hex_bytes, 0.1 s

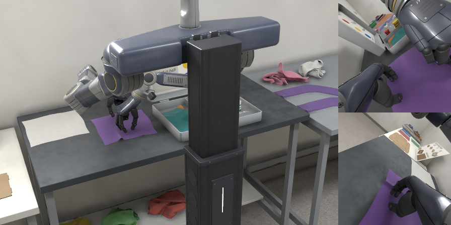R -203 898 1646, 0 100 0, -93 1 -36, 19, tips 15 30 124, 24 64 125, 6 64 125, -9 40 66, -21 39 60. L -260 899 1794, 1 100 0, -93 1 -36, 39, tips 15 -20 124, 24 -74 125, 6 -74 125, -10 -40 66, -22 -38 60. Base. Camera 924, -2 45 89, 100 3 0

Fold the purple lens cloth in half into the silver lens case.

8038107FA7E68057FEB8A7FF7CD80080083980080083680080080080080080080080B8108008008008008A47FF80C8008007F28008007F3800800800800800800800800800800
